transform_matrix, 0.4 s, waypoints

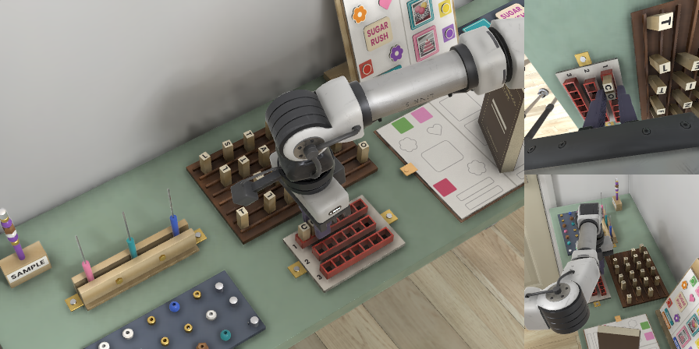R 711 81 789, -2 -14 -99, 99 -17 0, 19. Camera 247 573 1769, 46 -40 -79, -67 -74 -2
matrix: 0.167 0.986 -0.021 0.711 0.976 -0.168 -0.140 0.081 -0.141 0.003 -0.990 0.789; gripper: 0.019

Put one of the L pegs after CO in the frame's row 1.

matrix: 0.161 0.987 -0.027 0.713 0.977 -0.163 -0.135 0.081 -0.138 -0.005 -0.990 0.816
